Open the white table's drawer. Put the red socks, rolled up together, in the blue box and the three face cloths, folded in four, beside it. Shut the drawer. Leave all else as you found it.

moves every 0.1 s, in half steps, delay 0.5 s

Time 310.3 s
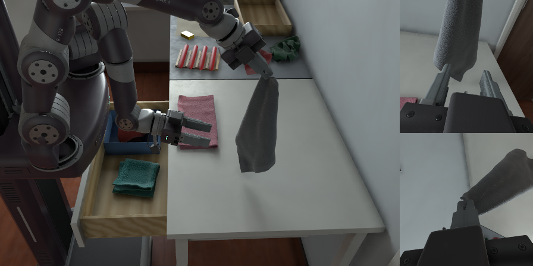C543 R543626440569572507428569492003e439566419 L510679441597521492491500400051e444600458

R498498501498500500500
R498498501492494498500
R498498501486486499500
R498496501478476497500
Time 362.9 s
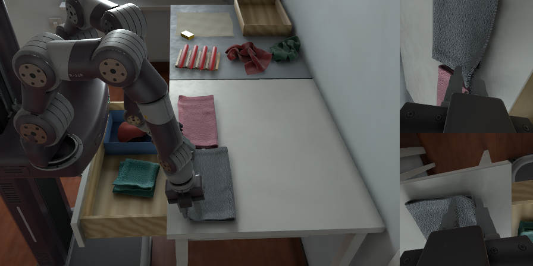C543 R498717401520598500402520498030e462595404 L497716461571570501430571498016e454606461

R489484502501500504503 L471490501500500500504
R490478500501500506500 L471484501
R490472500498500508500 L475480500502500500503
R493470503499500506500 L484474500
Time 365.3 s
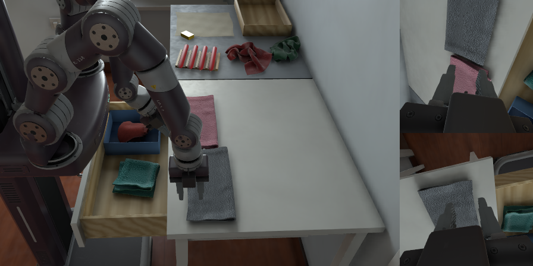C543 R497697401505600501400505498040e460578405 L488696461564577501423564499037e442584469

R524494522500468500500 L509506547497498522500
R525494524498466500500 L507504549495498519503
R525494526498466500500 L505502548495500519500
R524494528500468500500 L503500550495500519503
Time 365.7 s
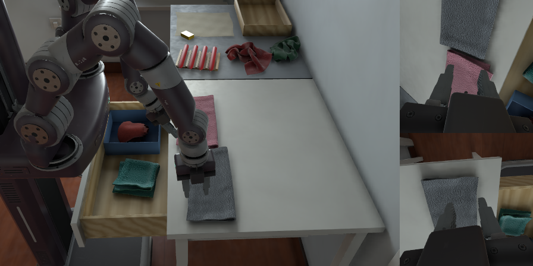C543 R501696404504600500402504481040e460580407 L491699467555584502416555498042e445583475

R525496526500468502500 L501498549495500519500
R524498528498466501500 L499496549494502517503
R526498531500466500500 L494496550494502515500
R525498533500468500500 L491492549494500515500
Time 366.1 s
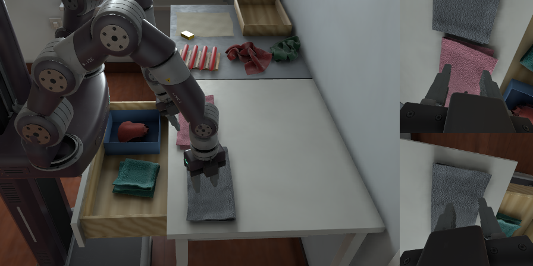C543 R507695409504600500410504457040e463581409 L493700477540591500409540496050e450582484

R525498535500468500500 L489490547492500515500
R524500537500466500500 L487492548492502515505
R526500539500466500500 L487490548493502513500
R525502541500468500500 L485488546493502511500
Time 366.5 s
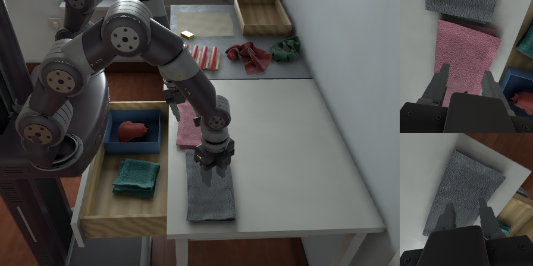C543 R513695415503600500424502435040e466583413 L494700488527596496404527496056e453580495

R525502543500468500500 L483488545491502510500
R525502543500468500500 L479486544491502510504
R524502545500466500500 L478484542491502510500
R526504547502466500500 L478484542491502510500
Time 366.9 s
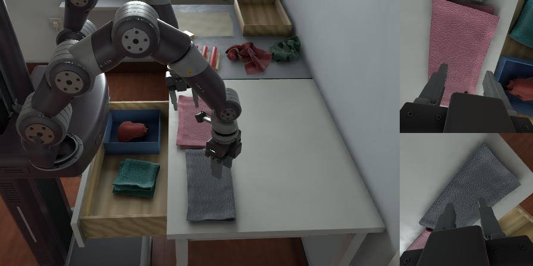C543 R519695422502600500443501418040e469586416 L492698498516598490401516496061e452579504

R525504549502468500500 L476484542493502511500
R525506551500468500500 L474484539494502509504
R523506549500470500500 L473484535492500508500
R520504546500472500500 L474486531492500506500
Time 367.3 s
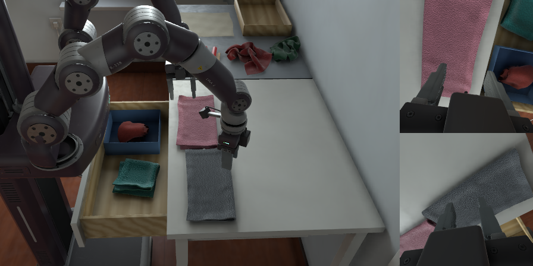C543 R525696433501600500468500405040e474592423 L488694510507598482400507497065e450577514

R516504537500476500500 L478488524495502505500
R512504526500484498500 L484490517497502505500
R505500514502492499500
L496496501
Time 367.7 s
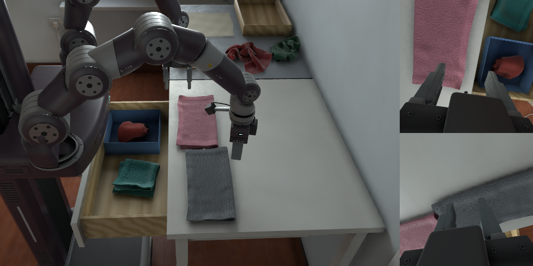C543 R531697444500600500492500400040e477598429 L482691518500597476400500498069e447576520

R499498498 L499498498500500500500
L499498498
hold
hold
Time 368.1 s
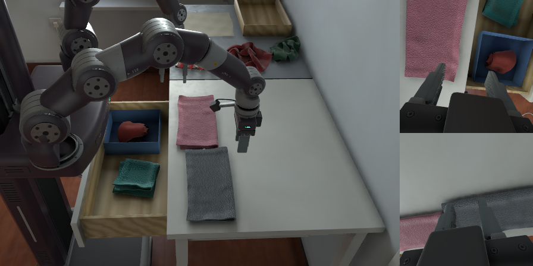C543 R534698451500600500505500400040e479602432 L479689523497596473400496499069e446576523

R499498498 L499498498
R499500496
hold
R499498498 L499498498
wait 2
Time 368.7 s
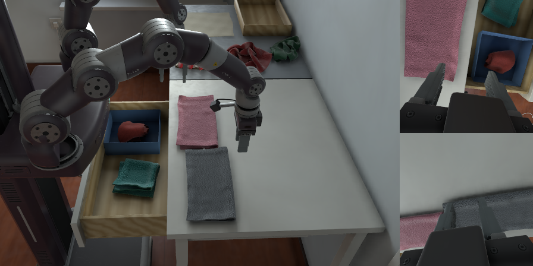C543 R534698451500600500505500400040e479602432 L479689523497596473400496499069e446576523

B497502500
B488509501
B476518501
B466527501
L490498506 B459532502
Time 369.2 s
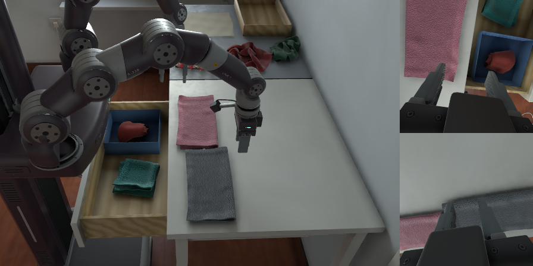C543 R534698450500600500505500400040e479602432 L479689522497596473400496499069e446576523

R495496505498500500500 B456534502
B458532502
R503502497 B464528501
B473521501
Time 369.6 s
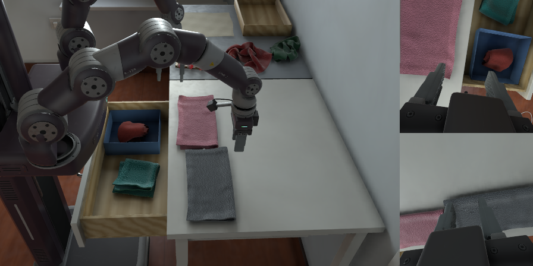C543 R530699453499600501505501400040e473602436 L475689525496596473400496498069e440576527

B484512501
hold
hold
hold
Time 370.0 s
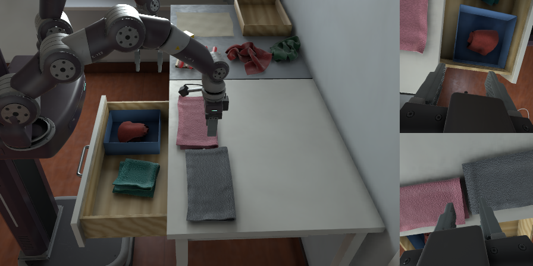C543 R509698469500600500506500400040e455602450 L454689540497596472400497498069e421576540

hold
hold
hold
hold
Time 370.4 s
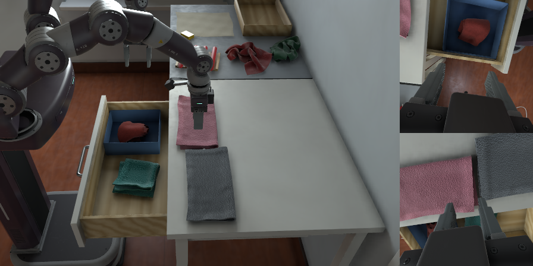C543 R501698475500600500506500400040e447603456 L445689546497596472400497498069e413576546

hold
hold
hold
R498504500
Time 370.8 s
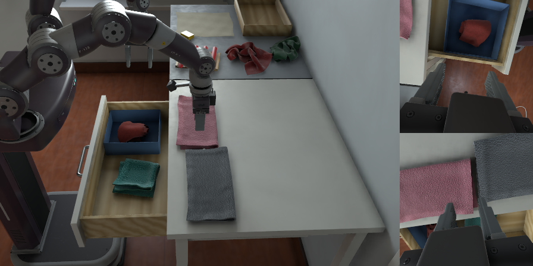C543 R502698474500600500506500400040e447602456 L446689546497596473400496498069e413576546

R498514500502500500500
R498526500
R498532500502500499500
R498536501504500499500
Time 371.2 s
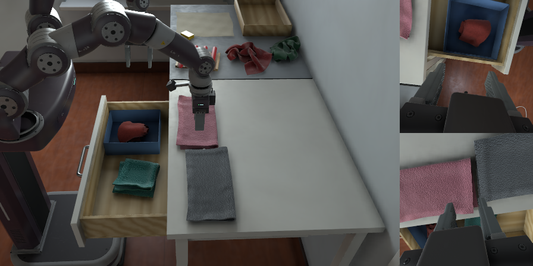C543 R502698474500600500506500400040e447603456 L446689546497596473400496498069e413576546

R498536500504502499500
R498536500504502499500
R498536500
R500534500
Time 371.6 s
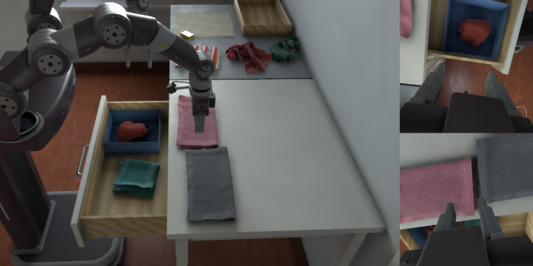C543 R502702474499600501506501400040e448605456 L446689546497596473400496498069e413576546

R500534500502500500500
R498526500
R498518500
hold
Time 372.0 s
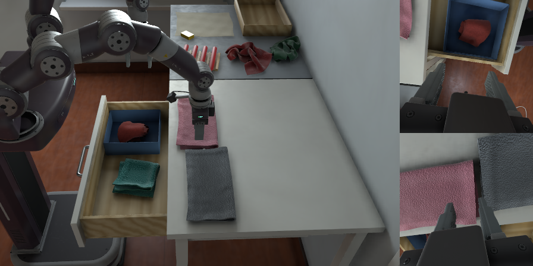C543 R502710475500600503505503400040e450609456 L446689546497596473400496498069e413576546

hold
hold
hold
R498500500
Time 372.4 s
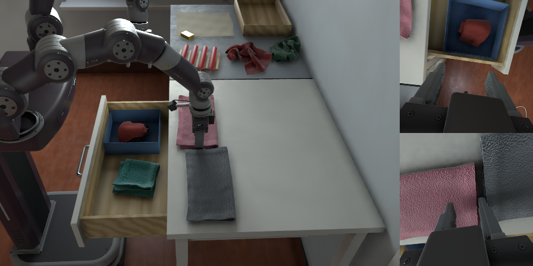C543 R502718475499600504505504400040e452615456 L446689546497596473400496498069e413576546

R498504500
R498504500
R498504500
R498504500
R498504500
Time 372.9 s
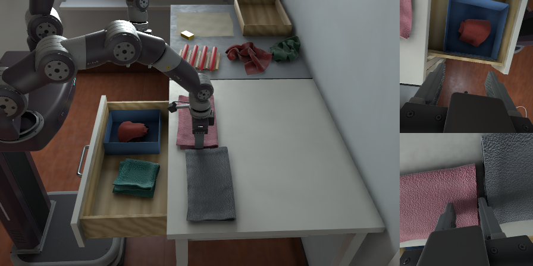C543 R502719475499600504505504400040e452616456 L446689546497596473400496498069e413576546

R498504500
hold
R498504500500500500492
R497504503
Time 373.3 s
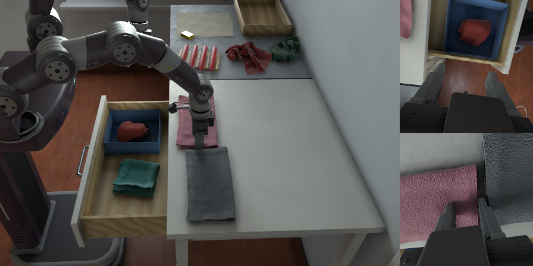C543 R502720475499600504505504400040e452616456 L446689546497596473400496498069e413576546

R497502505500500500495
R496502507
R496504507500500500493
R496504507
R497502505500500500494
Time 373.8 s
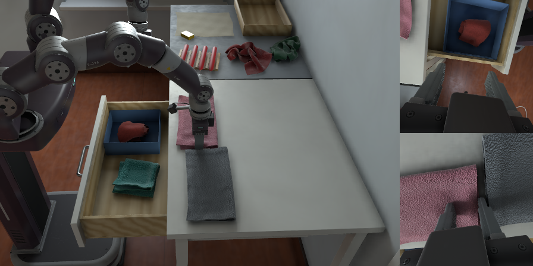C543 R502720475500600504505504400032e452617456 L446689546497596473400496498069e413576546

R497502505
R498504508500500500492
R498504510502500500492
R496502507
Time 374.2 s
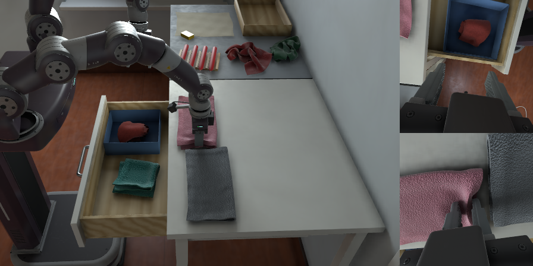C543 R502720477500600504505504400021e452617457 L446689546497596473400496498069e413576546

hold
hold
hold
R499502498500500500496
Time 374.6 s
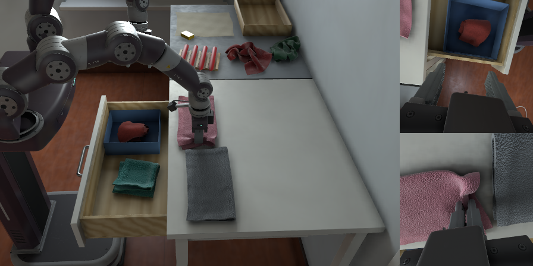C543 R502720479500600504505504400007e452617458 L446689546497596473400496498069e413576546

R499502496500500500513
R498502491
R499498487502498500512
R499498485
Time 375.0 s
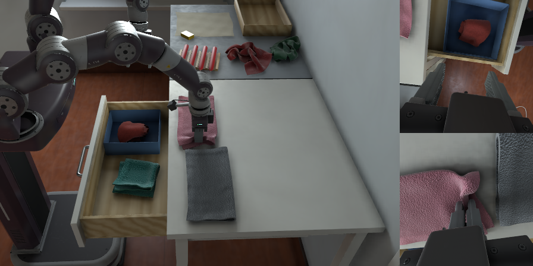C543 R502720479500600505505505400007e452617459 L446689546497596473400496498069e413576546

R499496487504500501510
R498496489
R498496489504500501503
R498492491
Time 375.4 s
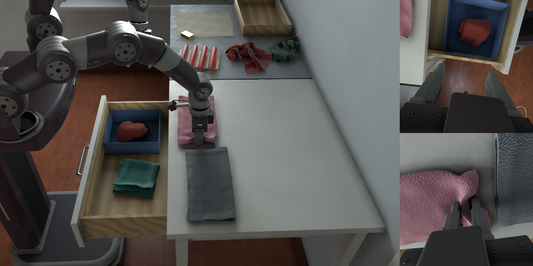C543 R502720478500600505505505400030e452617458 L446689546497596473400496498069e413576546

R498488493502500499500
R499486496502500499500
R500486498502500500500
R499490498502500500500
